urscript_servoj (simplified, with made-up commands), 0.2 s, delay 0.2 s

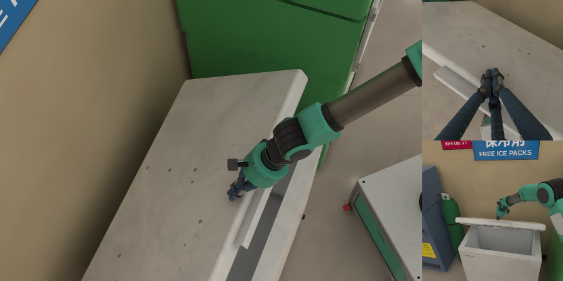R joints 7 11 28 86 -1 24 144, 878 -102 1144, 51 -7 -86, 41 -86 31, 2. Torso joints 154. Camera 1027 364 2487, -10 -43 -90, -93 37 -7
servoj([0.1173, 0.1964, 0.4868, 1.5083, -0.0169, 0.4131, 2.5199])
rq_move(251)
set_torso([0.154])

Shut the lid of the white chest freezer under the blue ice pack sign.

servoj([0.0675, 0.1751, 0.5734, 1.6108, -0.0168, 0.2722, 2.5656])
rq_move(255)
